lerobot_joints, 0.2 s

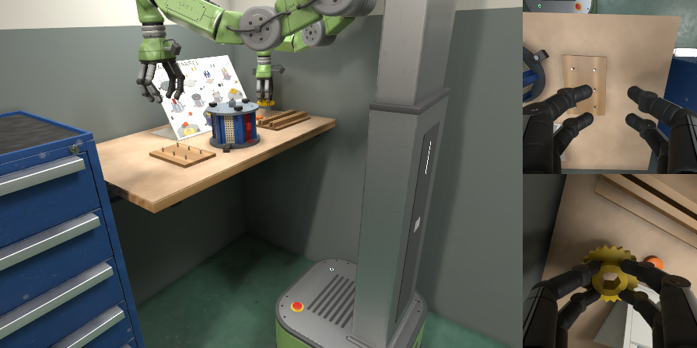R joints 11 25 20 48 143 113 17, 597 -297 879, 1 0 -100, -42 91 0, 20, tips 19 -17 146, 18 19 146, -18 17 146, -18 -19 146. L joints 23 -23 77 60 63 -151 -50, 441 344 1013, 0 0 -100, 1 100 0, 39, tips 18 27 146, 18 -28 146, -18 -28 147, -18 28 147. Torso joints 812. Base. Camera -370 907 1179, 59 -70 -40, -78 -63 -4
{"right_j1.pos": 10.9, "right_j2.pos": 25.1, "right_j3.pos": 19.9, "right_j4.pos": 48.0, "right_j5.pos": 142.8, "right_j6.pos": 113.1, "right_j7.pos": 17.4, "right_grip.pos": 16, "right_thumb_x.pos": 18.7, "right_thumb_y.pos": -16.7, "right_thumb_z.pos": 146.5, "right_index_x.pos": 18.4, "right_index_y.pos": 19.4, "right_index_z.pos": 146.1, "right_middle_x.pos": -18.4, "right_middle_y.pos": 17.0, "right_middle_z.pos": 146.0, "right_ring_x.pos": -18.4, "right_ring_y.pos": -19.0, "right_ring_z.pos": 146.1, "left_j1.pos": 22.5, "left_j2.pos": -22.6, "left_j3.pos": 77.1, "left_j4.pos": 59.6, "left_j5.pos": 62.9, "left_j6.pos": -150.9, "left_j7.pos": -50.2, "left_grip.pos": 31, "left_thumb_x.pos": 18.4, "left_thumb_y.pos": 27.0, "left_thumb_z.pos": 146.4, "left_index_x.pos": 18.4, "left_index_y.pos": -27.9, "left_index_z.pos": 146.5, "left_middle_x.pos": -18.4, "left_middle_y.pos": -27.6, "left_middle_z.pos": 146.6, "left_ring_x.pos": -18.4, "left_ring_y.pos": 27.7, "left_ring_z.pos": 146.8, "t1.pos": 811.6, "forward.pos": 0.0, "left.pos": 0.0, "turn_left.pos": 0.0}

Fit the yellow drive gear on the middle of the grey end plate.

{"right_j1.pos": 6.0, "right_j2.pos": 15.3, "right_j3.pos": 32.0, "right_j4.pos": 56.1, "right_j5.pos": 133.5, "right_j6.pos": 129.2, "right_j7.pos": 10.9, "right_grip.pos": 4, "right_thumb_x.pos": 18.7, "right_thumb_y.pos": -2.7, "right_thumb_z.pos": 140.5, "right_index_x.pos": 18.4, "right_index_y.pos": -0.7, "right_index_z.pos": 138.1, "right_middle_x.pos": -18.4, "right_middle_y.pos": -2.1, "right_middle_z.pos": 138.0, "right_ring_x.pos": -18.4, "right_ring_y.pos": 0.0, "right_ring_z.pos": 139.1, "left_j1.pos": 22.5, "left_j2.pos": -22.6, "left_j3.pos": 77.0, "left_j4.pos": 59.7, "left_j5.pos": 62.9, "left_j6.pos": -150.8, "left_j7.pos": -50.2, "left_grip.pos": 31, "left_thumb_x.pos": 18.4, "left_thumb_y.pos": 27.6, "left_thumb_z.pos": 146.4, "left_index_x.pos": 18.4, "left_index_y.pos": -28.6, "left_index_z.pos": 146.5, "left_middle_x.pos": -18.4, "left_middle_y.pos": -28.0, "left_middle_z.pos": 147.0, "left_ring_x.pos": -18.4, "left_ring_y.pos": 28.2, "left_ring_z.pos": 146.5, "t1.pos": 811.6, "forward.pos": 0.0, "left.pos": 0.0, "turn_left.pos": 0.0}
